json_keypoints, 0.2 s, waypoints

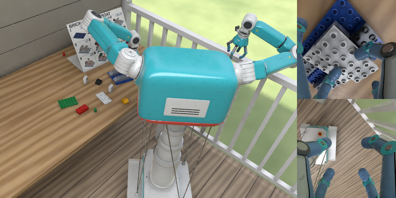R 333 -328 273, 12 1 -99, -64 -77 -9, 62, tips 0 -38 123, 38 0 123, 0 37 123, -38 0 123. L 427 247 50, -1 0 -100, 51 -86 0, 30, tips 0 23 113, 75 0 122, 0 -20 114, -75 0 122. Base. Camera -1004 267 1134, 73 -8 -68, -1 -99 10
{"right": {"points": [318.2, -328.6, 391.6, 359.1, -296.2, 276.1, 307.2, -358.8, 269.0], "thumb": [0.0, -37.8, 123.1], "index": [37.6, 0.0, 123.4], "middle": [0.0, 37.3, 123.2], "ring": [-37.5, 0.0, 123.2]}, "left": {"points": [427.9, 247.0, 170.0, 439.3, 225.3, 49.9, 414.1, 268.4, 50.1], "thumb": [0.0, 23.4, 112.9], "index": [74.7, 0.0, 121.5], "middle": [0.0, -19.9, 113.8], "ring": [-75.0, 0.0, 121.8]}, "base": [0.0, 0.0, 0.000]}

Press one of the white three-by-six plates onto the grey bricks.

{"right": {"points": [318.3, -328.7, 391.6, 359.1, -296.4, 276.0, 307.3, -358.8, 269.0], "index": [37.7, 0.0, 123.4], "middle": [0.0, 37.4, 123.3], "ring": [-37.6, 0.0, 123.3]}, "left": {"points": [427.5, 247.0, 169.7, 435.2, 231.9, 49.7, 417.6, 261.8, 49.8], "thumb": [0.0, 15.5, 108.4], "middle": [0.0, -7.7, 106.4], "ring": [-75.1, 0.0, 121.8]}, "base": [-0.1, 0.0, 0.000]}
